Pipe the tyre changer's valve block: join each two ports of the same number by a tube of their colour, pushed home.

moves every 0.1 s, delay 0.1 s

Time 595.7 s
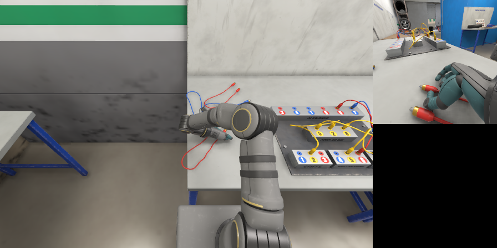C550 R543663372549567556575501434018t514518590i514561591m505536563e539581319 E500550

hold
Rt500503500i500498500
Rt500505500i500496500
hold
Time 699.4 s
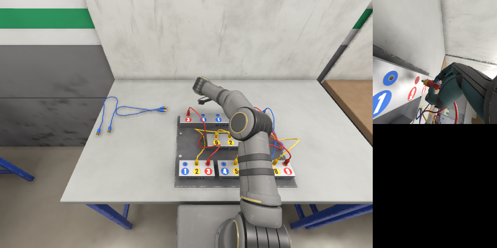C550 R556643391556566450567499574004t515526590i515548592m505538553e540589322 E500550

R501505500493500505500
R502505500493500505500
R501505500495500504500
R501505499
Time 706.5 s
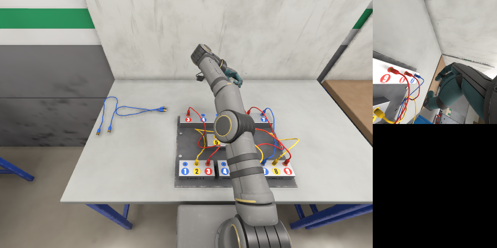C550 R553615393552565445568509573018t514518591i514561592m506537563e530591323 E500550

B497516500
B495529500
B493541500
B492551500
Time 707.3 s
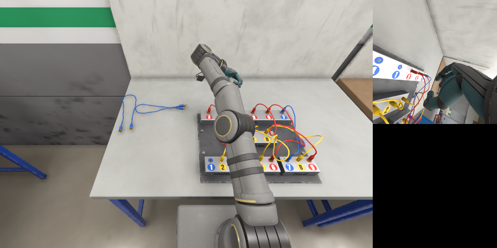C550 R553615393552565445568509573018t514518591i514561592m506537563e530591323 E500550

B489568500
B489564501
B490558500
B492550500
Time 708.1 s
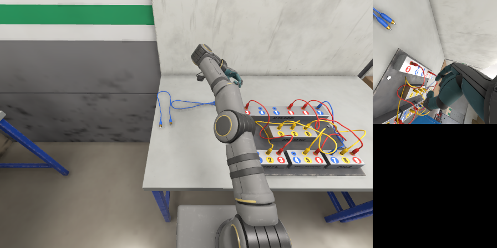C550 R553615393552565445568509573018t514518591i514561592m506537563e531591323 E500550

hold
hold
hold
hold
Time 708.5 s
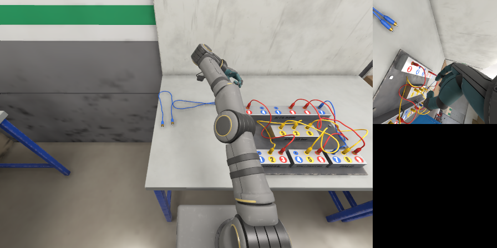C550 R553615393552565445568509573018t514518591i514561592m506537563e530591323 E500550

hold
hold
R496489501504499504500t501505500i501495500
R488481503508498508500
R473486508513496514500t500502500i500499500
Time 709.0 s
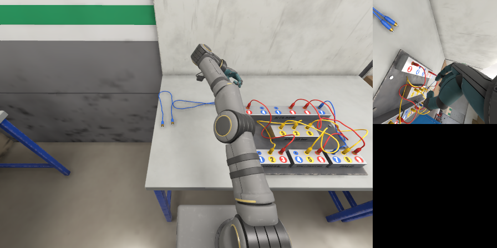C550 R552615393551566445567509573017t514519591i514560592m506537563e530591323 E500550

R459500512518495518500t500501499i500498499m500500499
R450515515521494522500t500499500i500499500
R448523515523494525500t500498500
R449527513523494527500t500502499i500496499m500500499
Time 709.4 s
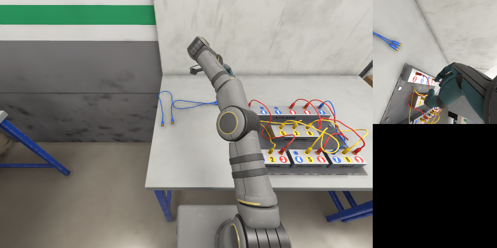C550 R540615398540584462562506578012t514522590i514557591m506537562e534582319 E500550

R451529512523494529500t500501500i500499500m499500500
R453529512522494530500t500504499i500497499m500500499
R454529512522494530500t500501501i500501501m500500501
R455529512521494530500
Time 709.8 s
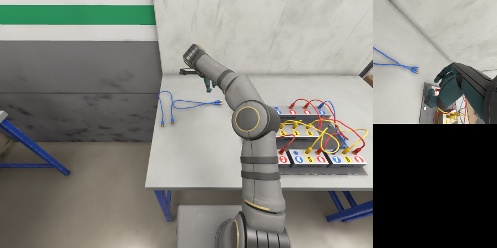C550 R526623402518597484556504583010t514523590i515555591m505537562e540576316 E500550

R454530512521494531500
R453532513520494531500
R452534514519494532500
R451536515517494531500
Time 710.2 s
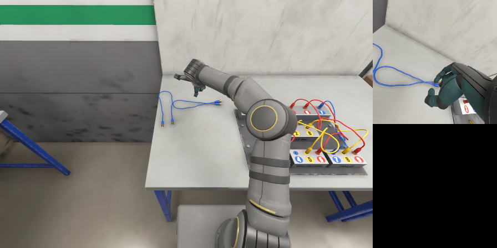C550 R511632407488599506550501587010t514524591i515555592m505537563e546574314 E500550

R452539515516495530500
R456540513513496526500
R462540511510496521500
R474536507506497514500
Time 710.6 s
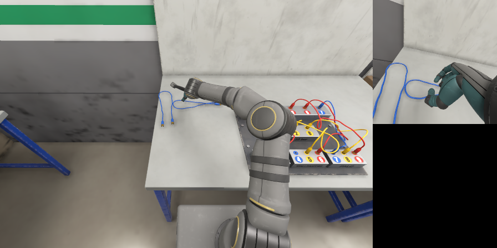C550 R495643412458588522545500589010t514523591i515555592m505537563e547578316 E500550

R484532504
R493522502
hold
hold
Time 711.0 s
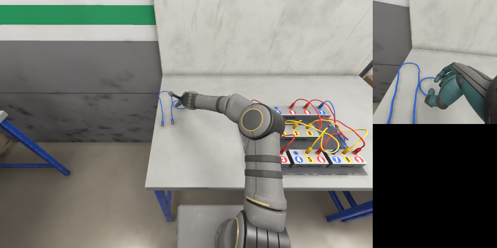C550 R488653414447581525543500590010t514523591i515555592m505537563e545584320 E500550

hold
hold
hold
R498508501
R494516503
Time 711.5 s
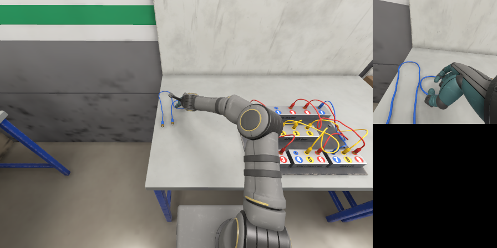C550 R487654414447581525543500590010t514523591i515555592m505537563e544584320 E500550

R492523504
R493525504501500500500
R494523503
R497519502t500502500i500497500
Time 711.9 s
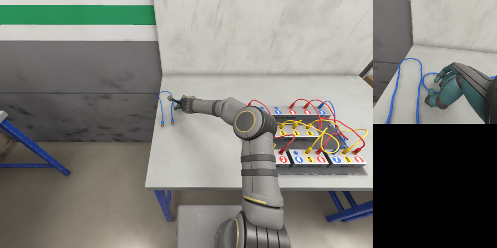C550 R485660415447581525543500590010t514523591i515555592m505537563e542588322 E500550

R498512501t500505500i500495500
hold
R500502500i500495500
Ri501495500
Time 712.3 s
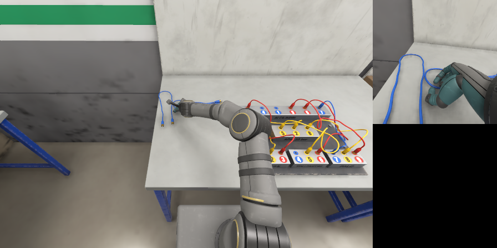C550 R484665416447581525543500590004t515527591i515551592m505537563e541591324 E500550

Ri501495500
Rt500501500i501495500
Rt499503500i500495500
Rt499504500i500495499
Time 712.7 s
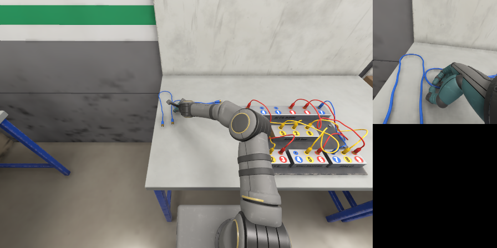C550 R484665416447581526543500590000t515529590i516546592m505537563e541591324 E500550

Rt499504500i500495499
Rt500504500i501495499
Rt499504500
Rt499501499i500498498
Rt500506497i501494496m500500498
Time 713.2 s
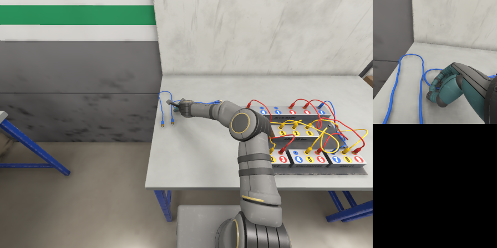C550 R484665416447581526543499590000t516531591i516543593m505537563e541591324 E500550

Rt500509495i502491493m500500497
Rt500511495i502490493
R501499500m500500497
R501490500m500500497
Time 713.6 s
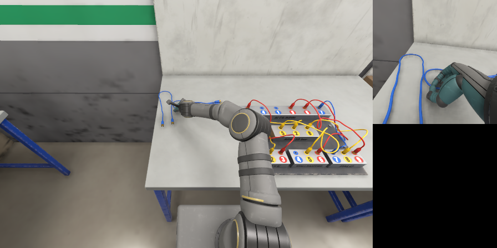C550 R484665416447581526543499590000t515531591i516543592m506537560e541591324 E500550

R502478501
R505460501t500509495i501491494m500500497
R510446501500500501500t500506497i501493496e512474488
R516435502501500502500t500505497i501494496m500500497e519471484
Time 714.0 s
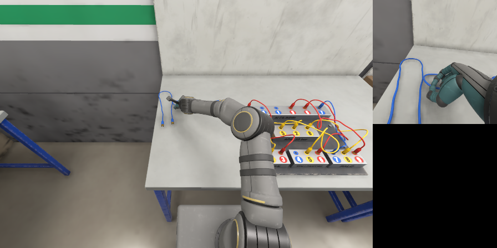C550 R485658416447581526543500590000t516531591i517543592m506537557e542588322 E500550

R521428503502500504500
R524424504502500505500m500500498
R526423504503500506500m500501499
R527423504503500506500
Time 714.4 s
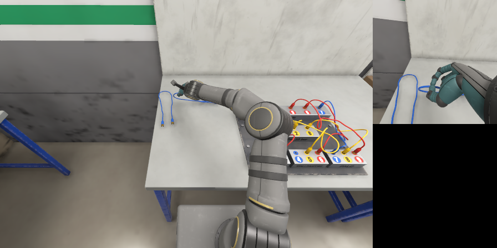C550 R492633417443578527543500590000t516531591i519542592m506537554e549578316 E500550

R528423504503500507500
R528423504503499507500
R528423504503499507500
R528423504503499507500
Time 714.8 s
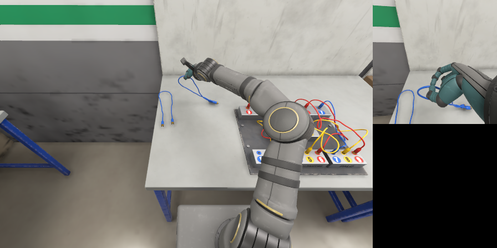C550 R499613418439573529543500590000t516531591i519542592m506538554e555574312 E500550

R527423504503500507500
R527425504503500506500t499506497
R526428504503500506500t500507497i499494496m500500499
R523435503502500505500t500508496i499493495
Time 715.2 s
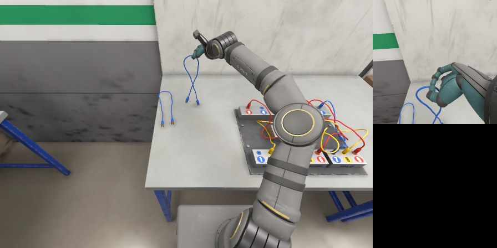C550 R507589420434568532543500590000t516531591i519542592m506538554e559573309 E500550

R520445502502500504500t500509495i500492494
R514462501t501510494i502490493
hold
hold
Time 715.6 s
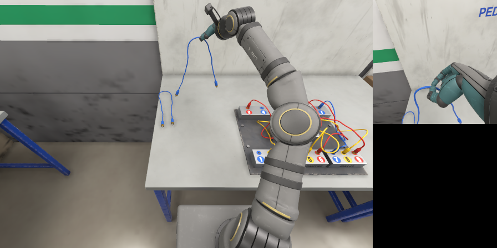C550 R513572420431565533543500590000t514531591i516542592m506538553e556574311 E500550

hold
Rt501510494
hold
hold
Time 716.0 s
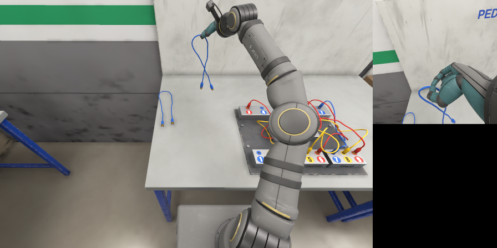C550 R513571420431565533543500590000t515531591i516542592m506538553e556574311 E500550

hold
hold
hold
hold
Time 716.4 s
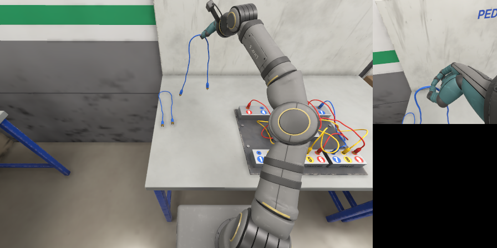C550 R513571420431565533543500590000t515531591i516542592m506538553e556574311 E500550

B497499500
B487494500
B473487500
B459481499
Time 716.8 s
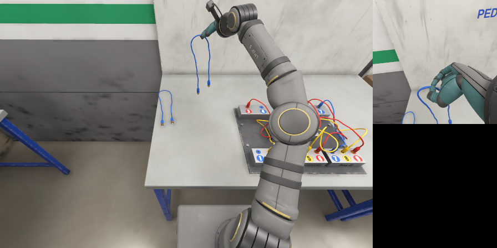C550 R513572420431565533543500590000t515531591i516542592m506538553e556574311 E500550

B451477499
Rt501507496i501493495 B449476499
Rt501505497i501495496 B453478500
B463482500
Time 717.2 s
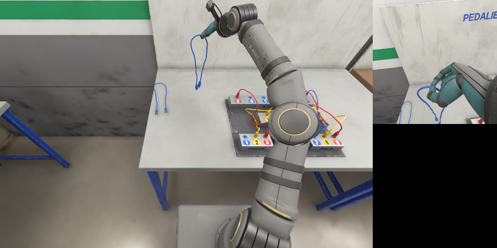C550 R513571421431565533543500590000t515531591i516542592m506538553e554574314 E500550

B477489500
hold
Ri499495497
R498501503m500500501
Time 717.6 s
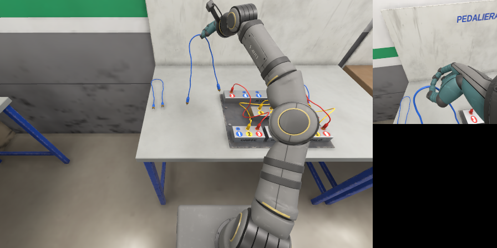C550 R513571421431565533543499590000t516531591i518542592m506538553e556574311 E500550

hold
hold
hold
hold
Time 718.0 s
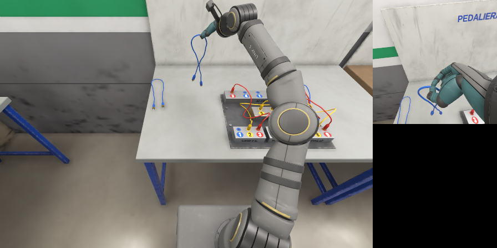C550 R513571421431565533543500590000t515531591i516542592m506538554e556574311 E500550

R496517502500497499500
R493536504499494498500
R493556502498490497500
R496568498498487496500
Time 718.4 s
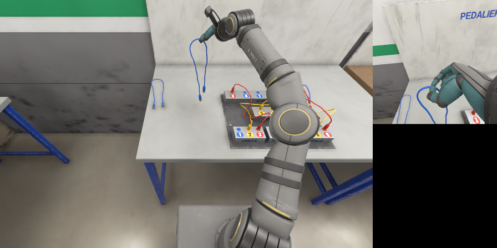C550 R512580421431566529539500592000t515531591i516542592m506538554e558576312 E500550

R500573492498484495500
R503575488499483495500
R505574483499481494500
R506573478499481494500
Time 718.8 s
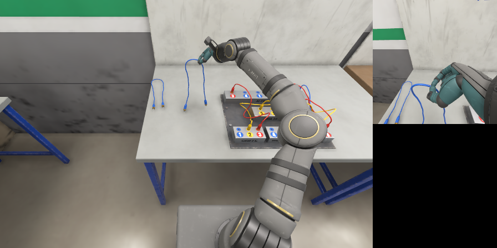C550 R511600419431570518525500597000t515531591i516542592m506538554e565582312 E500550

R508571471499480493500
R509568466499480493500m500500499
R511564460499480493500e533531485
R512561456499480494500t501507497i501494496e532528481
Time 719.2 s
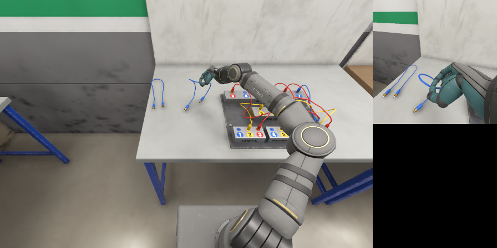C550 R514622410434575503504499600000t515531591i516542592m506538553e576592310 E500550

R512559452500481494500t501508496i501493495
R513558451500482495500t501509496i501492495
R513556449500484495500t501510495i501491494
R514554447500487496500t501510494i501490493
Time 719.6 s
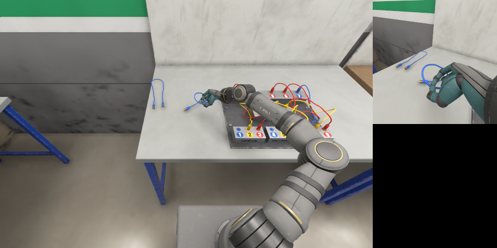C550 R518643393440579490483500598000t515531591i517542592m506538553e588603302 E500550

R514550445500491497500
R515546443
R514537446
R513530450
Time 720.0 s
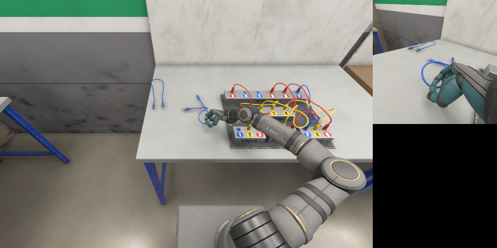C550 R522657378443581486475500597000t514531591i516542592m506538553e594607294 E500550

R511521457
R509514466t501510495i502491494e510498472
R506503477t501503503i500499503m500500502
R503494488t500483513i497520513m500499504
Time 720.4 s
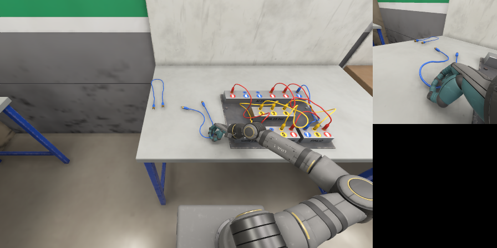C550 R526663364443581486475500597000t514531592i516542593m506538553e600608281 E500550

R501491495t501467513i496535513m500498507
Rt499468510i497537509m500499507
Rt498478502i499527501m500500506
R501498501t498490500i500516498
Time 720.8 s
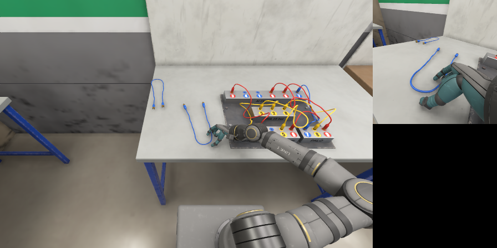C550 R526661363443581485475500597041t514503605i512576606m506536560e600607279 E500550

R507489503i501505499
R515477505i501500500
R521463506i500497501
R523454506
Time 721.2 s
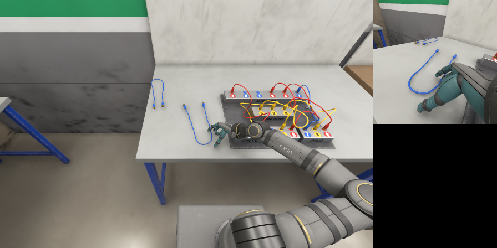C550 R528658364443581485475500597051t513496605i513584605m506537562e600607278 E500550

R517451505e502500492
R510454503
R504467502
R502481501
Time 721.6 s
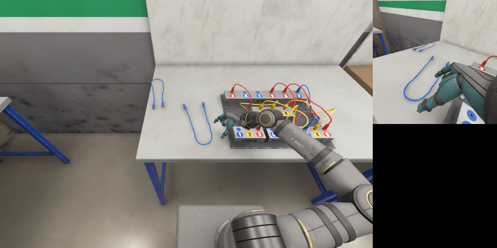C550 R534642365443581485475500597051t513496605i513582606m506537562e601606275 E500550

R501492500
hold
hold
hold
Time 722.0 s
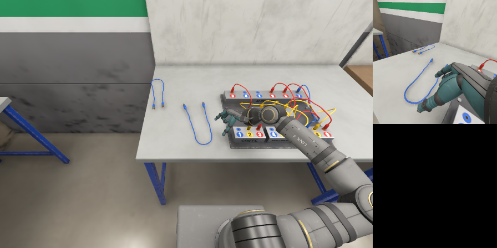C550 R534640365443581485475500597051t513496605i513582606m506537562e601605275 E500550

hold
hold
R499500501
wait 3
R492492501500501499500t500501500i500499499
R484485501501504497500t500504497i500493492
R478479500501511492500t500509492i500489487
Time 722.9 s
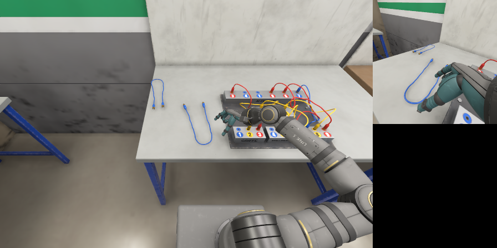C550 R533639365443581485475500597049t513497605i513581605m506537562e600603276 E500550

R477479499502519488500t500511487i500490487
R478481499502524485500t500510488i501491492
R479485499501527484500t500510492i501490497
R479490500500528485500t501510496i500497499e434408497
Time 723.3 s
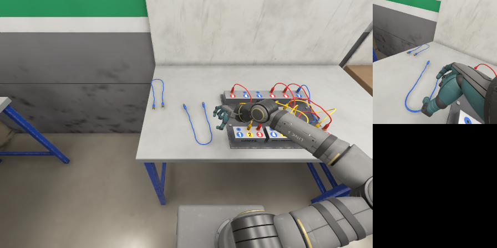C550 R527634365450587495491501600032t513508594i513568592m506537562e596587275 E500550

R479494502499528486500i501495500
R482500504498529488500t500500499i501496499
R486506506498529490500i500498500
R490510506498529493500t500501500i500499500
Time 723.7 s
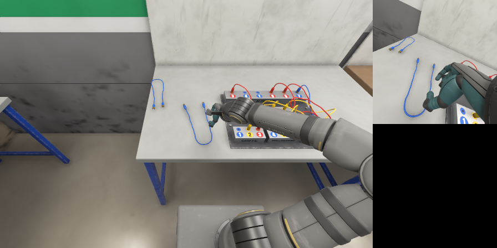C550 R522632366465593506520501598020t514517590i514562592m506537562e576562275 E500550

R494512506499529495500
R497513505501529498500
R499513504502529501500i500497499
R501514503504529504500i499500500
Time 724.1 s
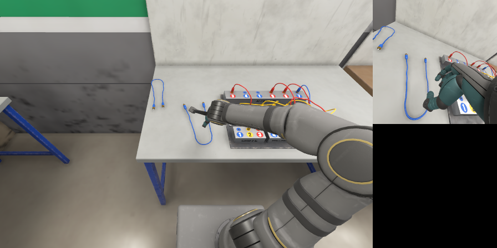C550 R519636368474596513549501587019t514517590i514561592m506537562e558553280 E500550

R502516502506529506500i500501500
R503517501508529508500i500501500
R503518500511529509500
R504518500514529510500
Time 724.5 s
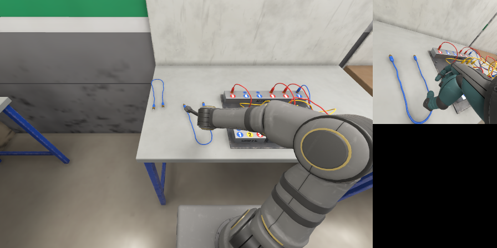C550 R519640369476593526573500569018t514518590i514561591m506537562e552553285 E500550

R504519499516529510500
R505521498519529510500
R505522497521529509500
R506524497524529508500e496528542
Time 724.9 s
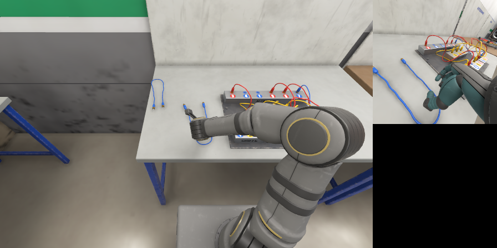C550 R521646369478585547590500543018t514518590i514560591m506537562e550556292 E500550

R505524497524527507500
R504518498518520505500
hold
R501504500505505501500
